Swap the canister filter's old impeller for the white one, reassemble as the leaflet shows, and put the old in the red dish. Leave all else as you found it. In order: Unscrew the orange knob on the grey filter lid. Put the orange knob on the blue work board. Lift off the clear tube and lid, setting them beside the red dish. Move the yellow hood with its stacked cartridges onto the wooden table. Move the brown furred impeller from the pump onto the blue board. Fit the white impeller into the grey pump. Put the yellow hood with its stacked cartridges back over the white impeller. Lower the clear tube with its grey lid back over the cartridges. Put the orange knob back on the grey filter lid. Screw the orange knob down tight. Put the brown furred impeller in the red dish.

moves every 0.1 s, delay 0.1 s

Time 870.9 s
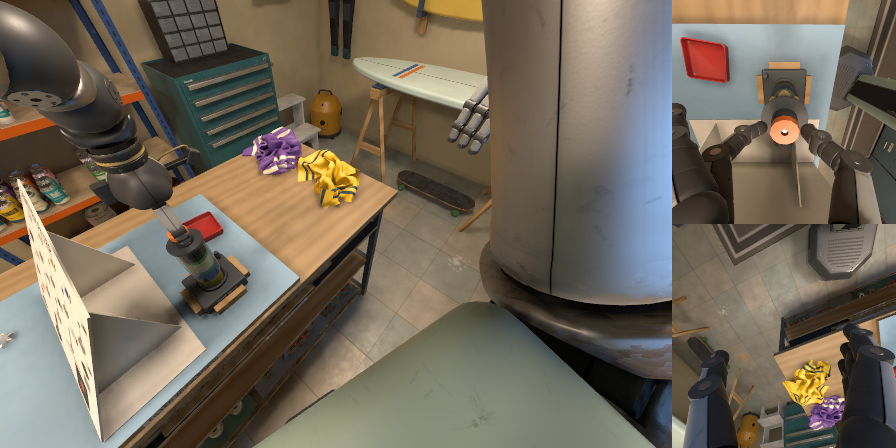C549 R574555359500600499414499450126t500425645i523574647m500574647r477574647e523478301 L428586325500600500572500431038t500529645i523398629m500473646r477398630e423482250

Lt500499500m500501500
L500499498501499500500t500495500m500504500
L500499498501496500500
L500499498500489500500t500495500m500504500e492506503
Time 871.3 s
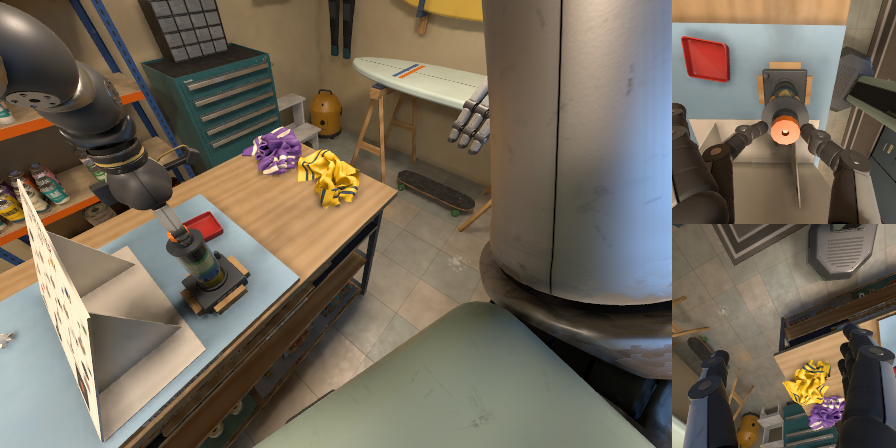C549 R574555359500600499414499450126t500425645i523574647m500574647r477574647e523478301 L427586325500600500573500432034t500527645i523398629m500475646r477398630e422482250

L500500499500470500500t500498500m500504500e477515506
L499500499500452500500t500501500m500504500e465523509
L498499499500443500500t500494499i500501501m500508498r500501501e468523509
L499499498500441500500t500487496i500504504m500517494r500506505
